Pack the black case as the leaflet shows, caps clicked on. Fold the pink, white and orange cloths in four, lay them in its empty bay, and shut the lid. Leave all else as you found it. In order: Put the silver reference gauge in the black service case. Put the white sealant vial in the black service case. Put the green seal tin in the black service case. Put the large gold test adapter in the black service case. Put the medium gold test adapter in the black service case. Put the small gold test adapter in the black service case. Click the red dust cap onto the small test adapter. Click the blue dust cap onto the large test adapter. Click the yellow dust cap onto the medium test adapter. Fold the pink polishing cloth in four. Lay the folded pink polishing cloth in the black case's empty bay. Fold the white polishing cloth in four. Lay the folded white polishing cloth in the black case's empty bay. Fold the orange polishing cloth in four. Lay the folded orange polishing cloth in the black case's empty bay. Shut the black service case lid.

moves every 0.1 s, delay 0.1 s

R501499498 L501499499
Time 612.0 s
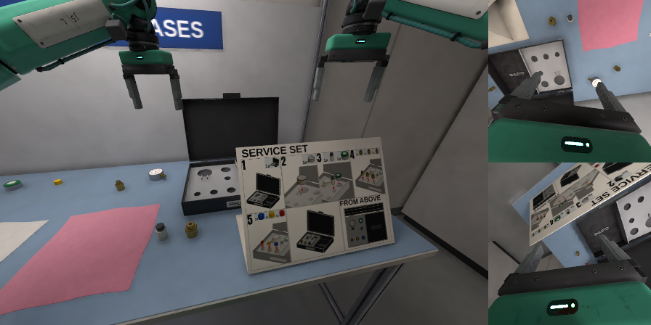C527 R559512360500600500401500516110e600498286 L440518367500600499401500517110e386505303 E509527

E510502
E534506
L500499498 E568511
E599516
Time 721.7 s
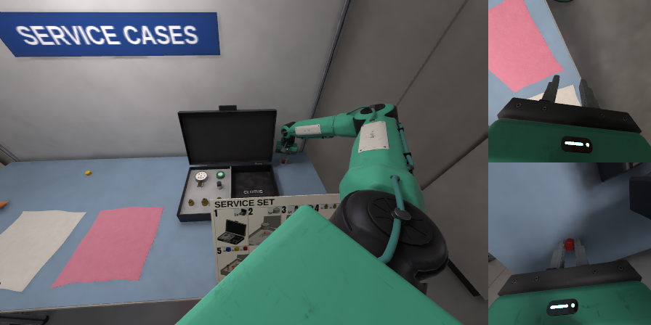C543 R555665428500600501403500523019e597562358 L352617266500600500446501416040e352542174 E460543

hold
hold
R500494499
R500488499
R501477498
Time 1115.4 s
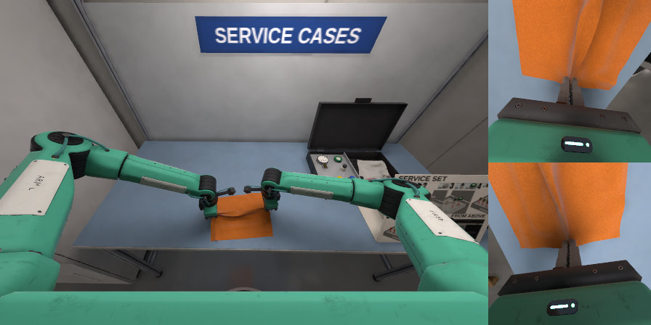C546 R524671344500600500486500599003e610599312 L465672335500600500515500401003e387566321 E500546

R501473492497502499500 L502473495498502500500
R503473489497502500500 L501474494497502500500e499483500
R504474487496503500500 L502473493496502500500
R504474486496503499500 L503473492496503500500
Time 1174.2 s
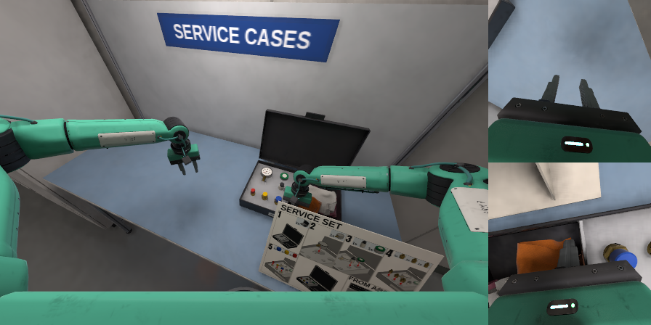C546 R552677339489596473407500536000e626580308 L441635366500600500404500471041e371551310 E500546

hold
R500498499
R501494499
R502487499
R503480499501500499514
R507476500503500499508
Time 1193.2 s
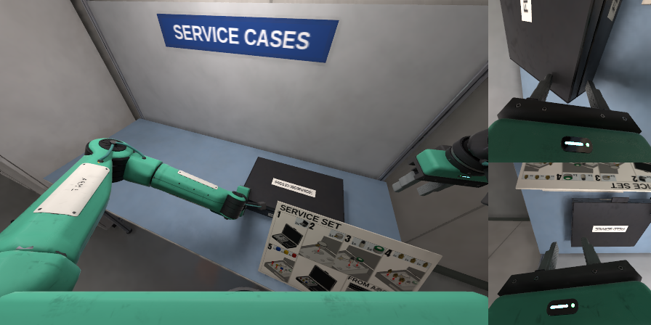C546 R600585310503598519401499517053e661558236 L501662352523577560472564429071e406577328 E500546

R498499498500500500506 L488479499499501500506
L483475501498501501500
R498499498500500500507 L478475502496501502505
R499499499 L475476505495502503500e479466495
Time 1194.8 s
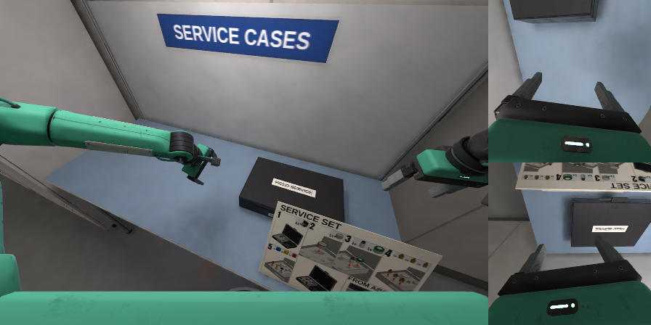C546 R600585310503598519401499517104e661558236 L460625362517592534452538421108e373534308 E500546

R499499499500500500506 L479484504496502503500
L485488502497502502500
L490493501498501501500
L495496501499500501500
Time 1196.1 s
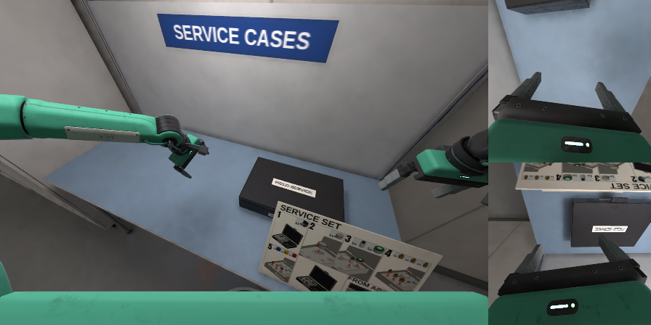C546 R600585310503598519401499517110e661558236 L453620364515595529449532420108e370531305 E500546

hold
hold
hold
hold
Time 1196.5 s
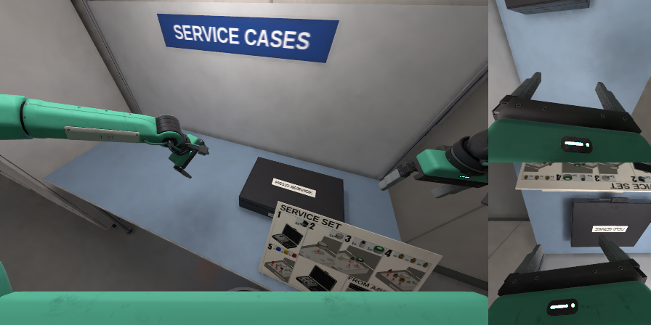C546 R600585310503598519401499517110e661558236 L453620364515595529449532420108e370531305 E500546

hold
hold
hold
hold
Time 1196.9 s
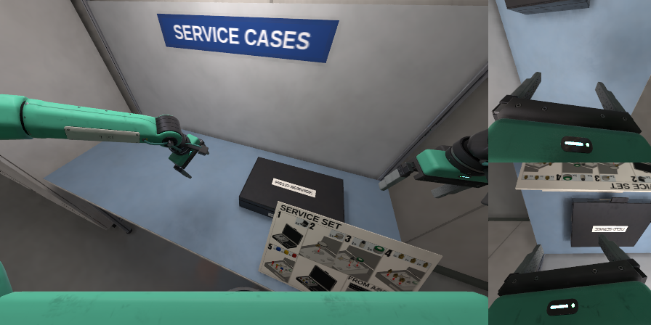C546 R600585310503598519401499517110e661558236 L453620364515595529449532420108e370531305 E500546

done
